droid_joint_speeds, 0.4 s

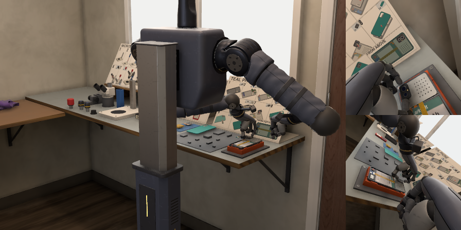R joints 15 56 -39 111 90 -38 -48, 437 -156 922, 13 30 -95, 39 86 33, 0, tips 21 44 80, 17 48 124, 6 43 74, -10 40 66, -22 39 60. L joints 26 14 -52 95 2 -73 52, 524 19 858, 2 -5 -100, -100 6 -2, 19, tips 17 -23 107, 17 -71 108, 6 -43 73, -10 -41 62, -22 -39 57. Torso joints 800. Base. Camera -1155 -1012 1479, 72 65 -25, 67 -75 -1

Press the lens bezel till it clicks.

[0.00, 0.00, 0.00, 0.00, 0.00, 0.00, 0.00, 1.00, 0.000, 0.000, 0.000, 0.000, 0.000, 0.000, 0.000, 0.000, 0.000, 0.000, 0.000, 0.000, 0.000, 0.000, 0.000, 0.02, 0.00, 0.02, 0.07, 0.03, -0.08, -0.02, 0.80, 0.000, 0.000, 0.000, 0.000, 0.000, 0.000, 0.000, 0.000, 0.000, 0.000, 0.000, 0.006, -0.001, 0.000, 0.005, 0.000, 0.000, 0.000, 0.000]
